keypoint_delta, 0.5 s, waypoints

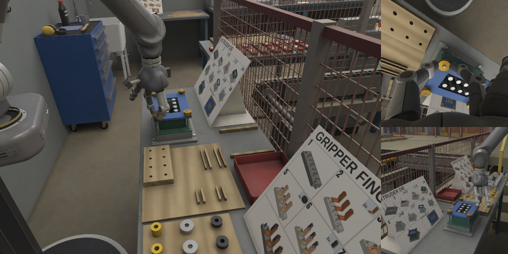R -138 436 811, -3 100 5, -58 -6 81, 21, tips 0 -25 175, 30 126 155, 0 20 177, -30 126 156. Base. Camera 1427, -2 53 85, 100 4 0

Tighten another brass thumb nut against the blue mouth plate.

R498499499489499511520501494t500519493i500500500m500471487r500501499 B500500500
